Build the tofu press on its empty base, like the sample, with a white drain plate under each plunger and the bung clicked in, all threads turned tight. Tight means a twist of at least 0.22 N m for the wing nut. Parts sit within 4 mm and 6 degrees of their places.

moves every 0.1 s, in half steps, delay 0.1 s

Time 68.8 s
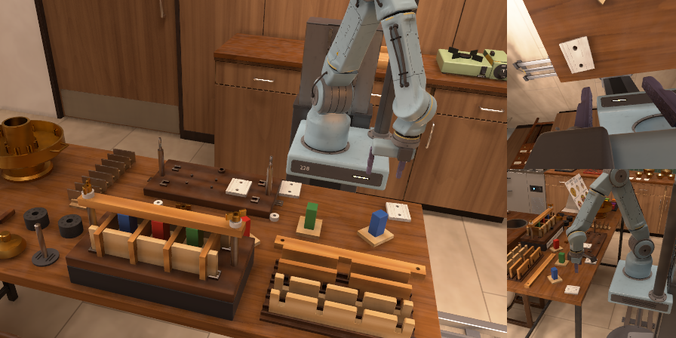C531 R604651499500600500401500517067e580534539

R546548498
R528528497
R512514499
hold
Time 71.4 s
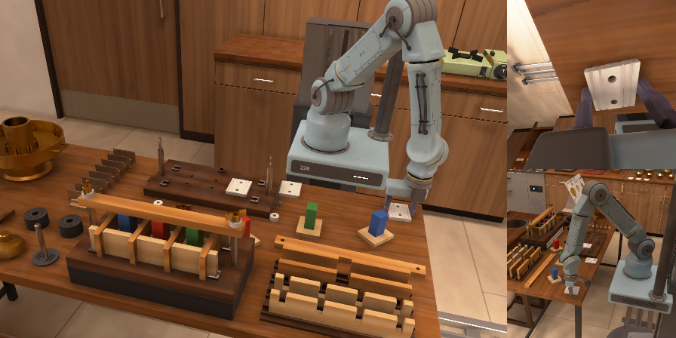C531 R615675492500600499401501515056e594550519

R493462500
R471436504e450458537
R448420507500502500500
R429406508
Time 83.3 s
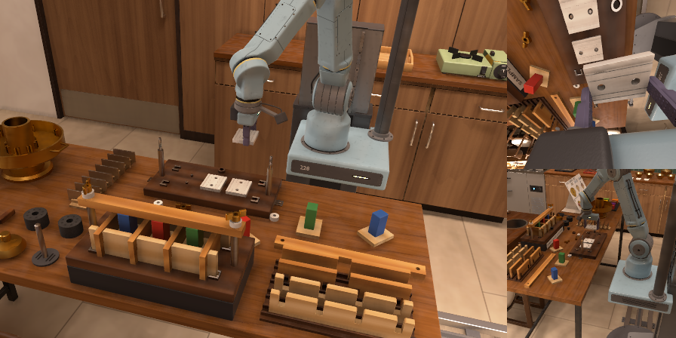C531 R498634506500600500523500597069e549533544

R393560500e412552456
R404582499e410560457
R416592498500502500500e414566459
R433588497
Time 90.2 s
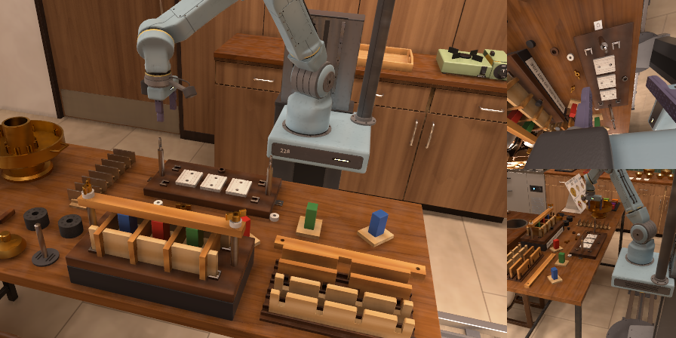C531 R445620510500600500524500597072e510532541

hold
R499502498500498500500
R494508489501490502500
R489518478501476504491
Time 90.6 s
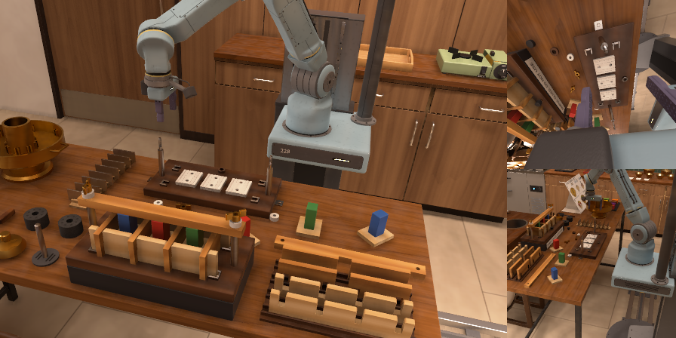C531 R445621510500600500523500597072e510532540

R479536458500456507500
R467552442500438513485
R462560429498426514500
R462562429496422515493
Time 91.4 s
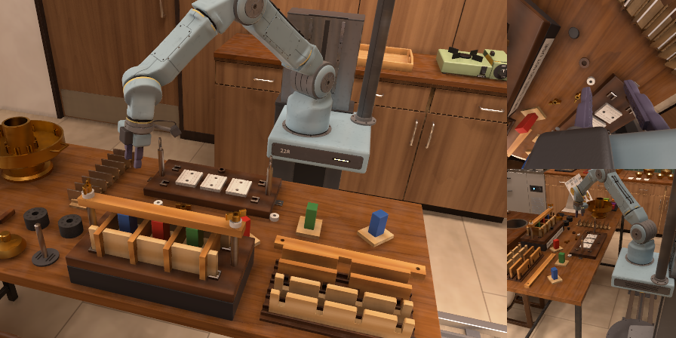C531 R431644485486598488433500574042e494549532

R478576451486430508500
R483568460486438505500
R487548472491456504500
R492532483492472503500
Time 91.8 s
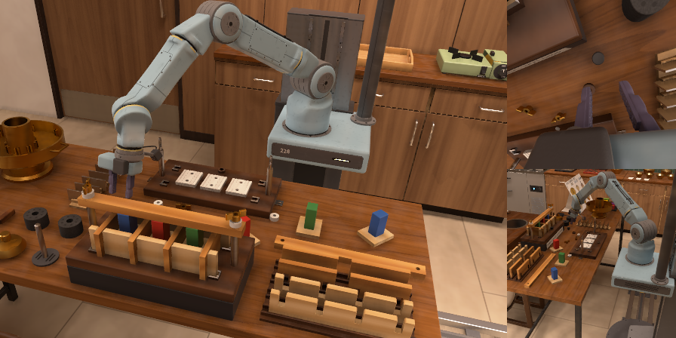C531 R427659475491596474406500533037e480563534

R498514491496488501500
R497502500498498501497
hold
R500500500500500500500
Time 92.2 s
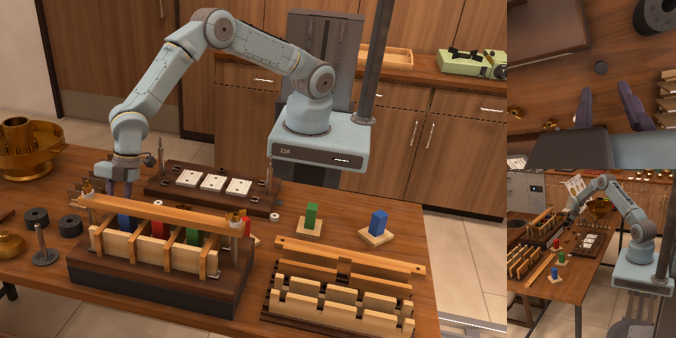C531 R426662473492595471403499525034e476567536

hold
hold
hold
R497510492
R491522484
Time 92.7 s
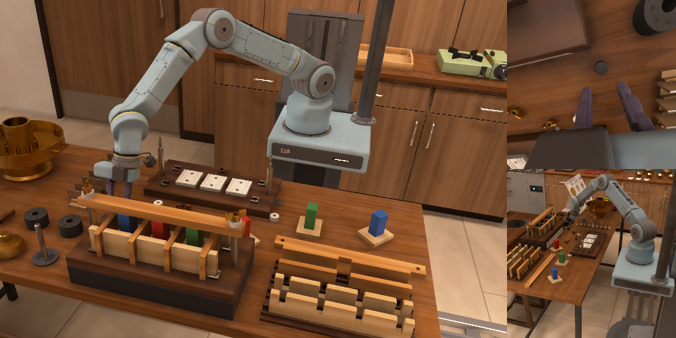C531 R426662473492595471403499525034e476567536

R489536478
R489540478
R491536484
R492524493500500500500
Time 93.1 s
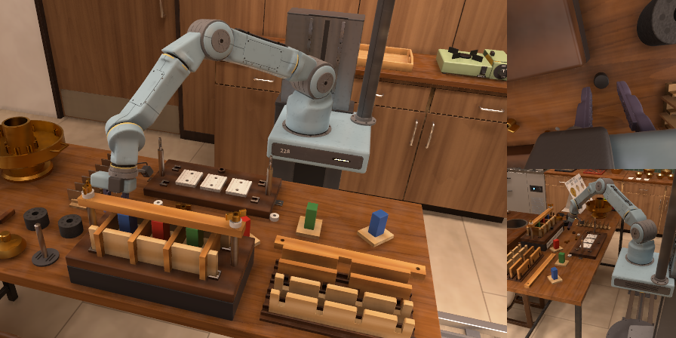C531 R424669469492595471403500525034e474575532

R496510498
hold
hold
R500500500500500500476
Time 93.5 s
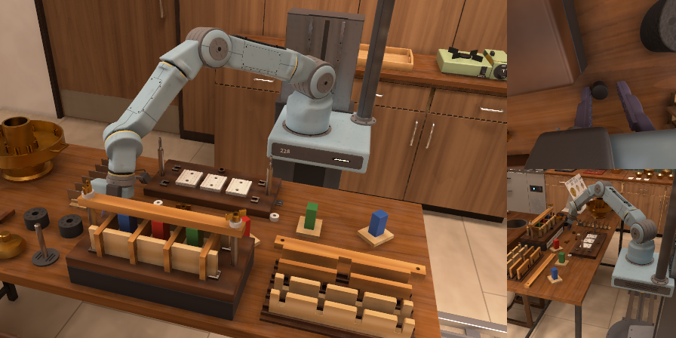C531 R423672468492595471403500525034e473578531

hold
hold
hold
hold
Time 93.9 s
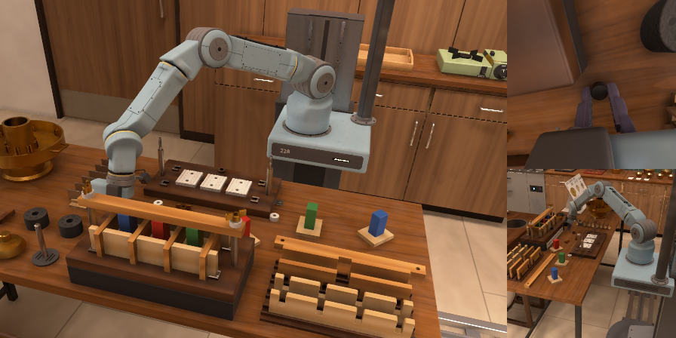C531 R423672468492595471403500524021e473578531

hold
hold
hold
R500484500
R504466505
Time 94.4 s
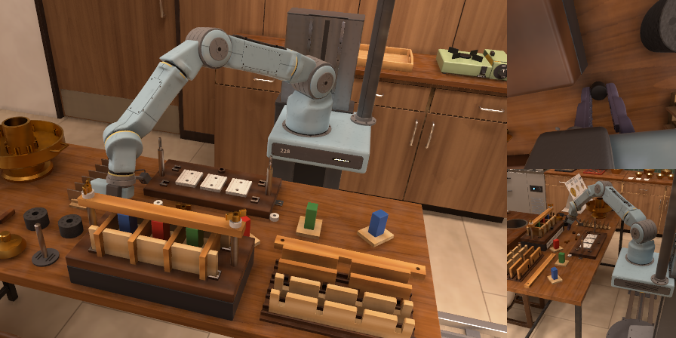C531 R423672468492595471403500525020e473578531

R519450518
R535440534
R552428549
R563426560
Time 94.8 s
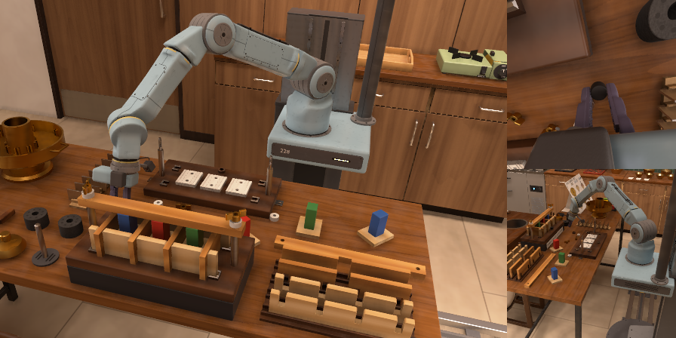C531 R427662472492595471403499525020e476567535

R573436568
R578452574
R584468579
R588484581
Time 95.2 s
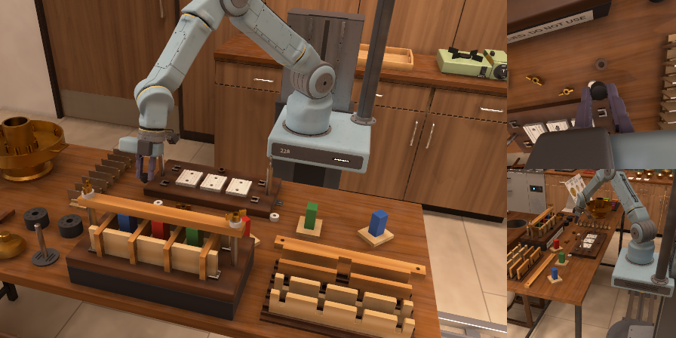C531 R442649486492595471403499525020e486546546

R588498581
R587506582
R586514581
R587526582
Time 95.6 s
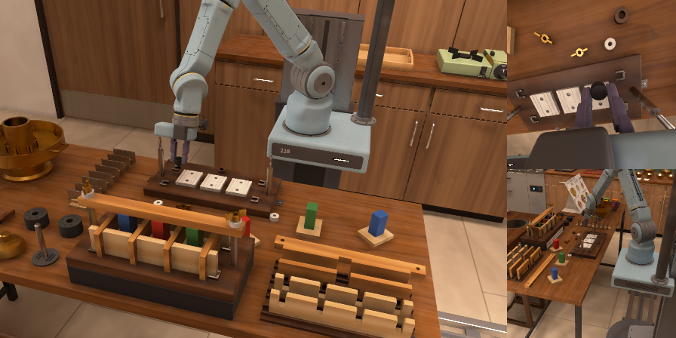C531 R461647504492595471403499525020e495534557

R582536576
R578544574
R566544561499500498500
R549538546
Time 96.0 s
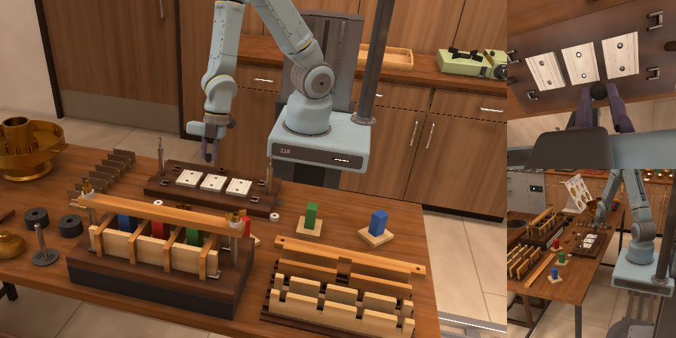C531 R479654521492595471403499525020e496531563

R529532528
R513524510
R504514502
R500504500
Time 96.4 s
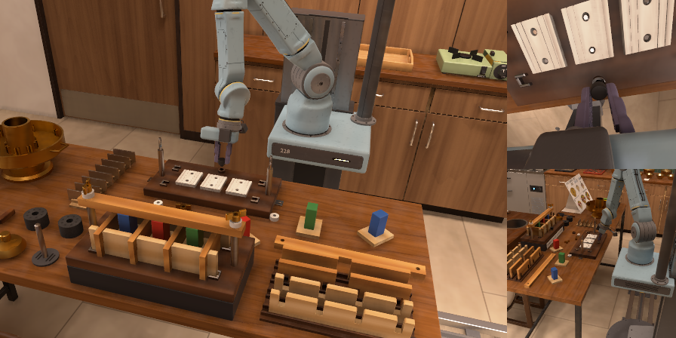C531 R486661527493595471403500525020e491535563

hold
hold
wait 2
R500502500
R498508501
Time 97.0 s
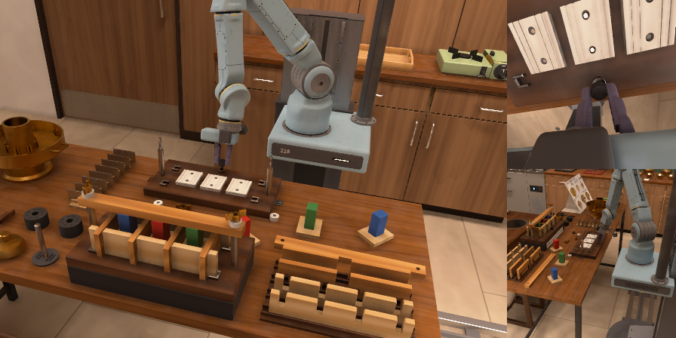C531 R486662528493595471403500525020e490535563

R498512501
R500512500
R500510500
R500510500
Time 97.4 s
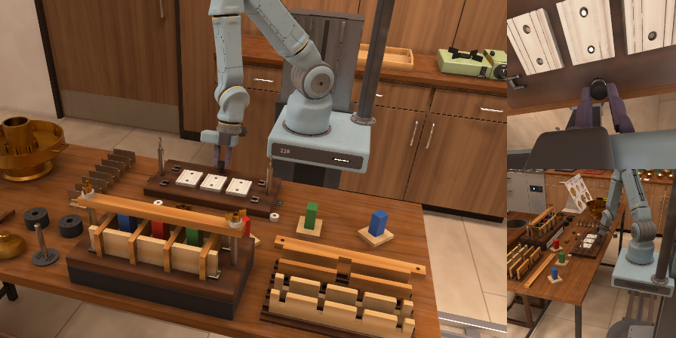C531 R486664528492595471403500525020e488537562

R500514500
R500516500
R500520500502500499500
R500522500
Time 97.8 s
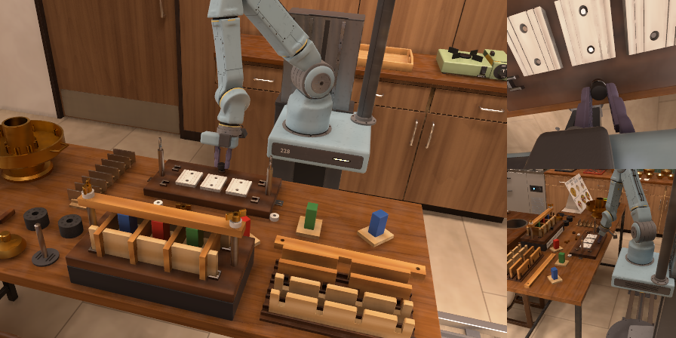C531 R486665528492595470403499524020e487538561

R500500500500500500500
hold
hold
hold
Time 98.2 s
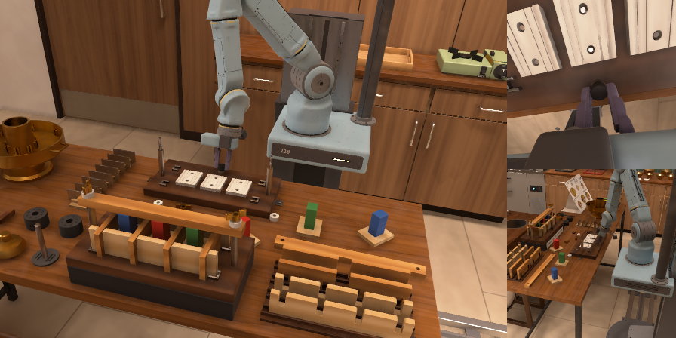C531 R486666528492595471403499524020e487539561

hold
hold
R500500500502500499500
hold
R500498500
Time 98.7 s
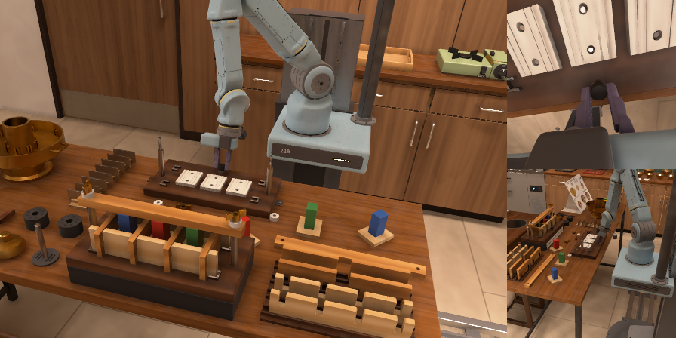C531 R486666528492595471403499524020e487539561

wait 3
R500498500500500500510
R500498500500500500508
hold
hold
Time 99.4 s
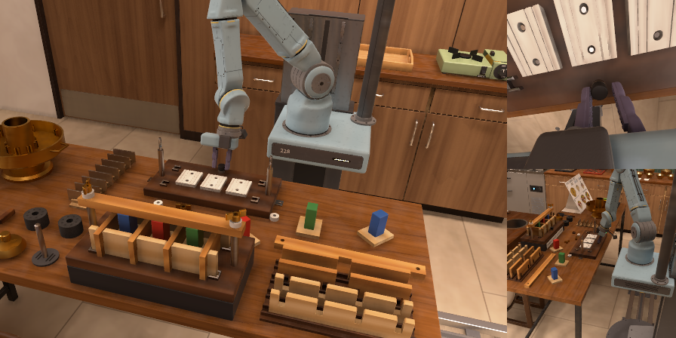C531 R486666527493596471403500524028e487538560

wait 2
R501484502
R502466499
R506452491500498500500
R513452478502492499500
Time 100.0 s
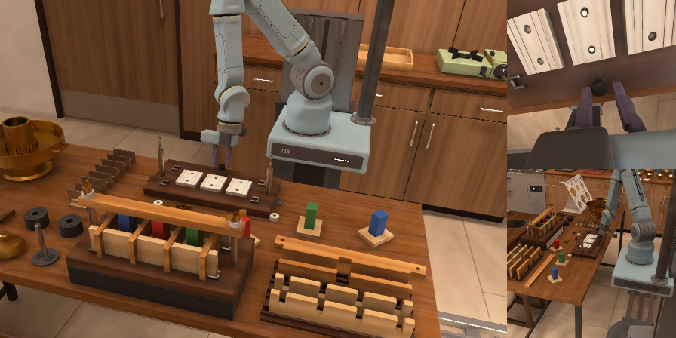C531 R486662528492596471403500524028e490535562

R526462448504480499500
R540476420506470501500
R550482400507464500500
R555482394507460500497
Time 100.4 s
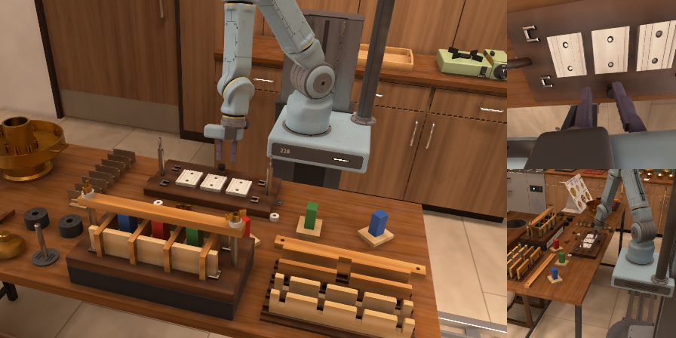C531 R492654517496596473401499511028e501529557

R554486392507458500497
R556490391508458501500
R554494392508460501500
R556496391507460502500
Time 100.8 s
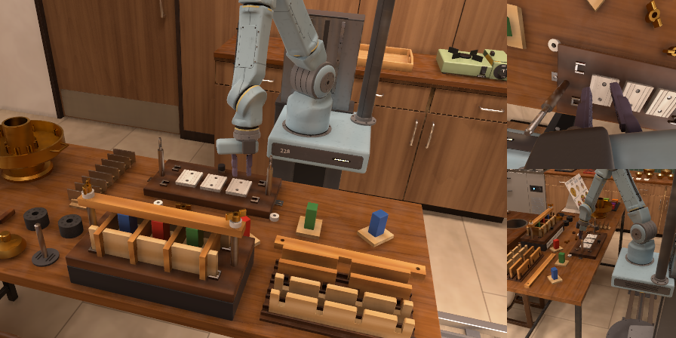C531 R503651494504598479402499480025e512530542

R552500393507460502500
R552502393507460502500
R553502390505460504500
R553500390505460506500
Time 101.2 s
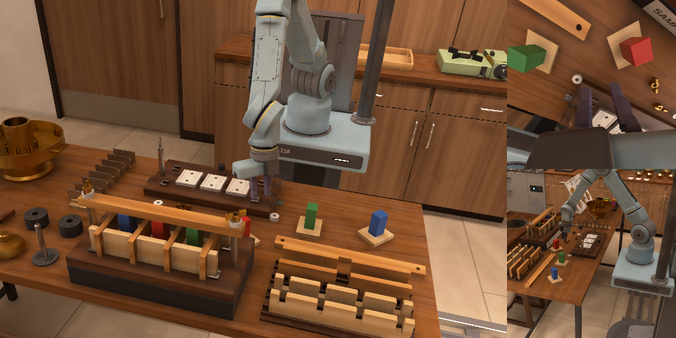C531 R515651470507599487413500451025e518538527

R554502392505460506500
R554504392506460505497
R551506392505460504497
R551506392504460505500
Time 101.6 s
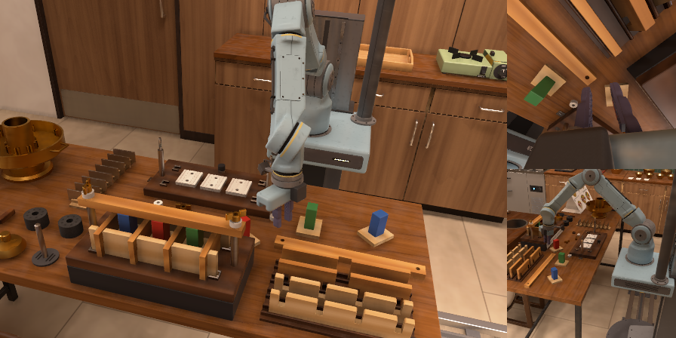C531 R527651446506600494432500427025e524549512

R549508398502462506500
R546508405502464506500
R538508417502468506500
R532508426501474504500
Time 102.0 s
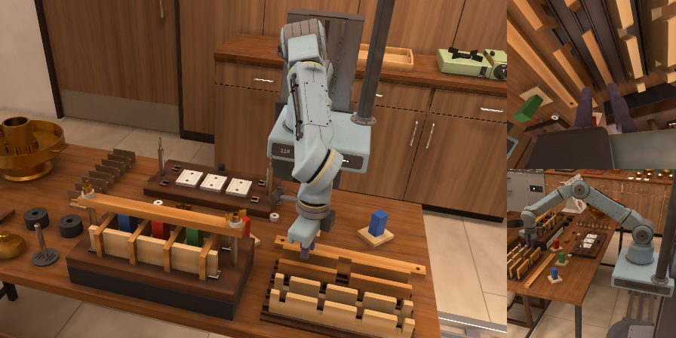C531 R538652424504600498456500410022e532567498

R528506437499478506500
R522504453500482503500
R516502471498488501500
R506500485
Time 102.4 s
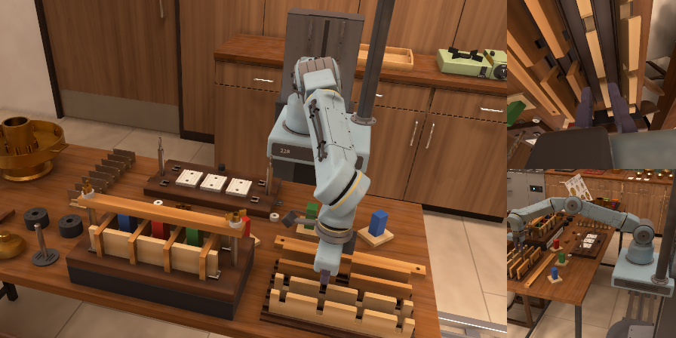C531 R544654410500600500472500404022e541585489

hold
R499500498500500500500
hold
R500500500
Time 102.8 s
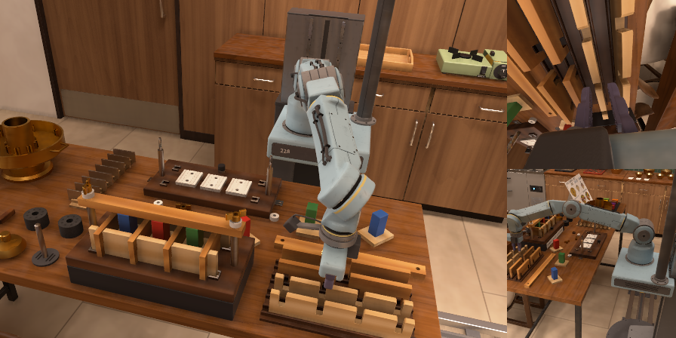C531 R545654408500600499475499403022e542588488

hold
hold
R504502499
R519506496
R534514492
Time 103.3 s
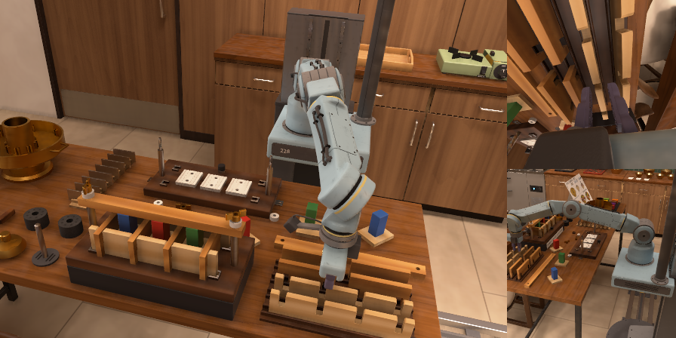C531 R545654408500600499475499403022e542588488

R535532494501498502500
R524546495
R511546494
R501534494
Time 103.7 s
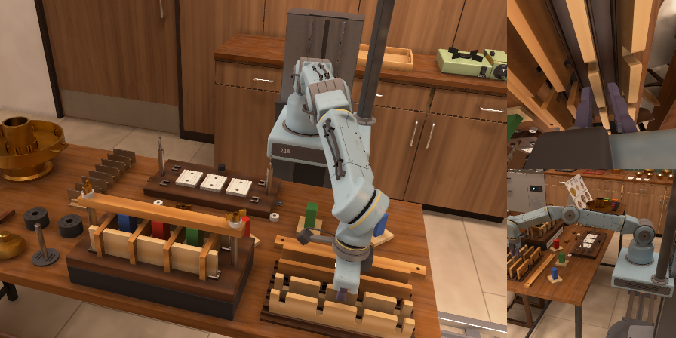C531 R552661406499600500476500403022e547594486

R499518498
hold
hold
R499500498499500498478
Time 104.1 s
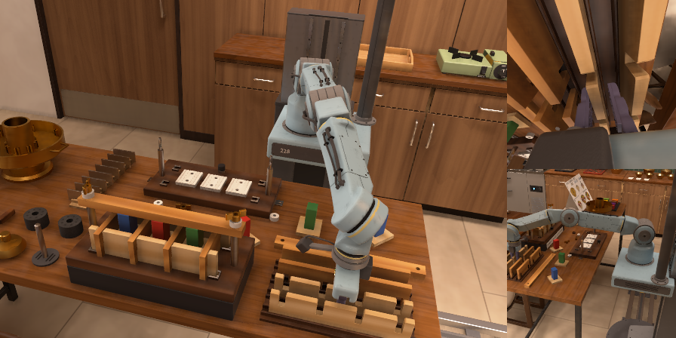C531 R552664406499600500475499403022e547598486

hold
R500500500500500500500
hold
hold
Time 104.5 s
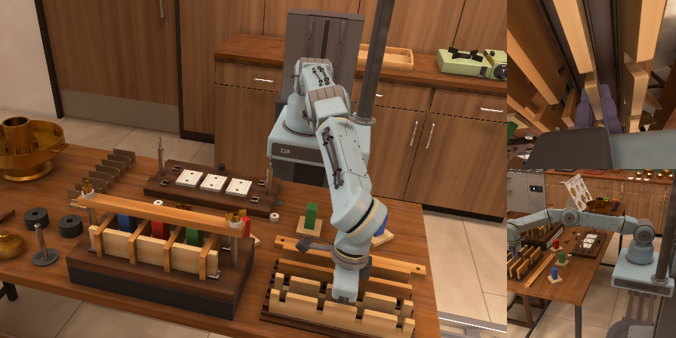C531 R552664406500600499475499403011e547598486

hold
hold
hold
R500484500
R500464500
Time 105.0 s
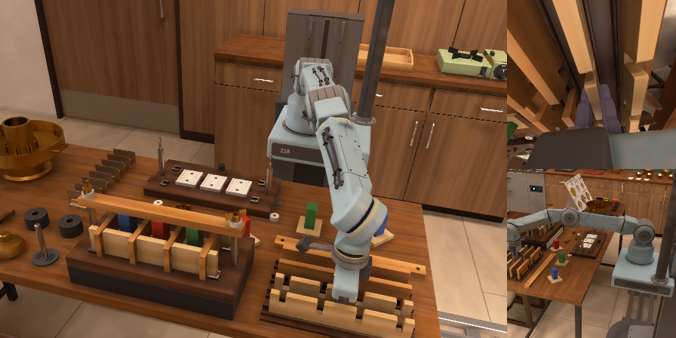C531 R552664406500600499476499403011e547598486

R498438501
R495426506
R481436522
R469450538
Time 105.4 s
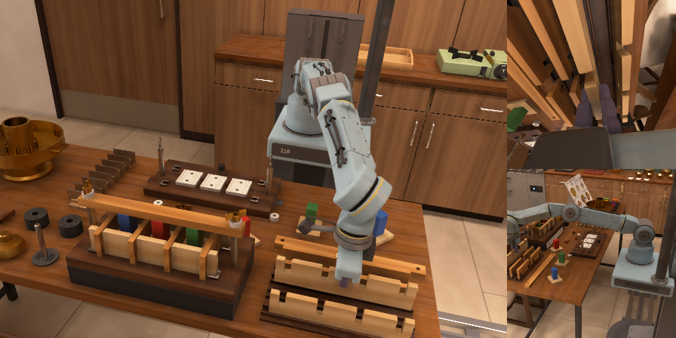C531 R551651407500600499476499403011e547591487

R460462553
R451468564
R444474572
R434478582
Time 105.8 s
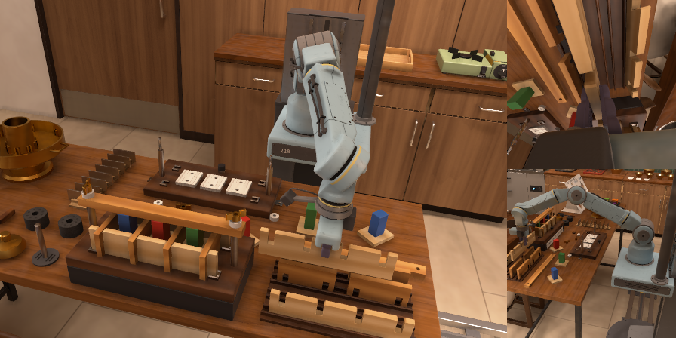C531 R541644419500600499476499403011e538570495

R428482591
R426486595
R426492595
R424496595
